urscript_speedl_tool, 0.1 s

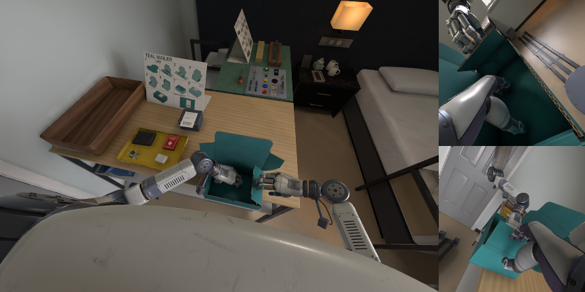R 194 613 177, -43 89 14, -85 -45 27, 51, tips 16 21 125, 21 83 126, 4 90 125, -12 92 122, -28 93 108. L 35 706 240, 2 100 8, -98 1 20, 87, tips 15 5 125, 19 -98 125, 4 -98 125, -13 -99 122, -27 -98 106. Base. Head 11 57. Camera 1602, 0 84 54, 100 0 0

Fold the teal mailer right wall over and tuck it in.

speedl(in_tool([-0.011, 0.019, 0.108, 0.17, 0.06, -0.13]), a=5) # right
rq_move(194) # right
set_thumb([-0.008, -0.022, 0.005]) # right
set_index([0.000, 0.000, 0.000]) # right
set_middle([0.000, -0.017, 0.000]) # right
set_ring([0.000, 0.000, 0.000]) # right
set_little([0.000, 0.000, 0.000]) # right
speedl(in_tool([0.000, 0.000, 0.000, 0.00, 0.00, 0.00]), a=5) # left
rq_move(25) # left
set_thumb([0.000, 0.000, 0.000]) # left
set_index([0.000, 0.000, 0.000]) # left
set_middle([0.000, 0.000, 0.000]) # left
set_ring([0.000, 0.000, 0.000]) # left
set_little([0.000, 0.000, 0.000]) # left
set_base([0.000, 0.000, 0.00])
set_head([0.00, 0.00])
